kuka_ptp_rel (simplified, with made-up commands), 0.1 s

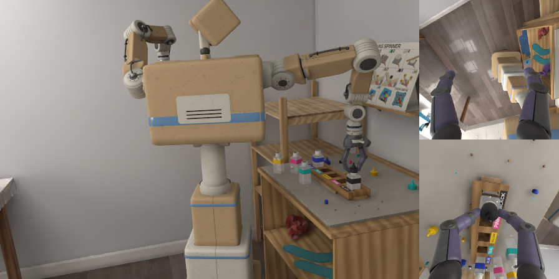R joints 34 107 -84 115 -40 -5 -19, 124 -562 131, 0 0 -100, -43 90 0, 28, tips 0 -22 146, 0 22 146. L joints 138 13 -142 72 -71 55 -134, 455 280 450, 0 0 -100, 0 -100 0, 126, tips 0 75 146, 0 -74 147. Torso joints 629. Base. Camera -1441 -237 679, 96 16 -24, 15 -99 -8

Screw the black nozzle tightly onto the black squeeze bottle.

R: PTP_REL {A1 0.37, A2 -0.01, A3 -0.63, A4 -0.05, A5 0.38, A6 -0.14, A7 11.31}
R: GRIP(12.8)
